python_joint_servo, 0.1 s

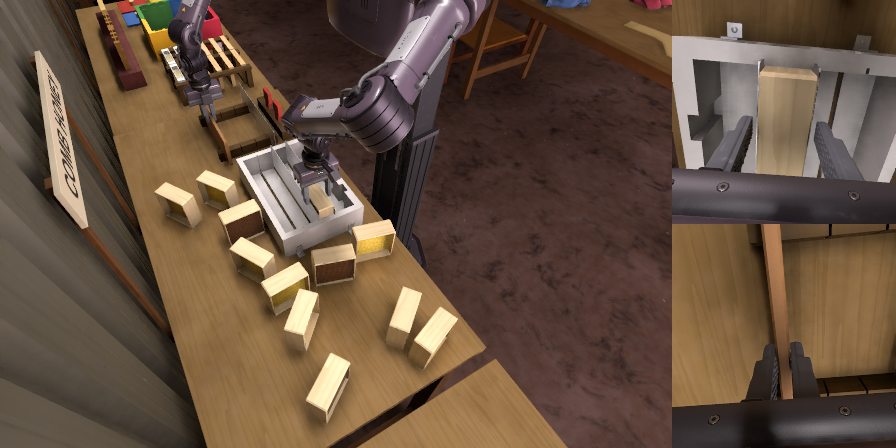R joints 71 66 -120 81 -42 -1 23, 385 -450 97, -1 0 -100, -99 11 1, 11. L joints 70 23 -121 105 -56 -27 72, 297 78 119, 0 0 -100, 99 -11 0, 57. Torso joints 930. Base. Camera 683 703 908, -37 -51 -78, -82 58 1
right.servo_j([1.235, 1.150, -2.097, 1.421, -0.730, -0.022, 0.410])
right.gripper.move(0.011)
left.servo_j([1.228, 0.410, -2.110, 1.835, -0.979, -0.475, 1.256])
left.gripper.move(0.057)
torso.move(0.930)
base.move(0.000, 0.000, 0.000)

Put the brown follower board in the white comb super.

right.servo_j([1.245, 1.160, -2.096, 1.432, -0.739, -0.025, 0.409])
right.gripper.move(0.000)
left.servo_j([1.241, 0.411, -2.115, 1.848, -0.981, -0.470, 1.268])
